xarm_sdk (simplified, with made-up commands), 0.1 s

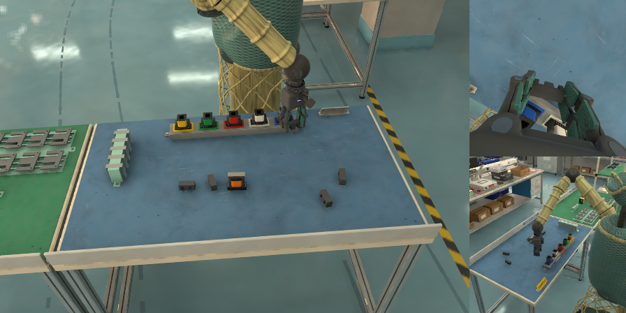R 616 -5 105, 1 0 -100, 26 -96 0, 54. Base. Camera 1687 -350 1027, -71 8 -70, 15 99 -4
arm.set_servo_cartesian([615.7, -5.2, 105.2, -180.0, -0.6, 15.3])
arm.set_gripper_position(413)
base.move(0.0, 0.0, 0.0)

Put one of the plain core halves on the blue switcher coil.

arm.set_servo_cartesian([575.3, -6.0, 122.0, -180.0, -0.6, 6.8])
arm.set_gripper_position(339)
base.move(0.1, 0.0, 0.0)
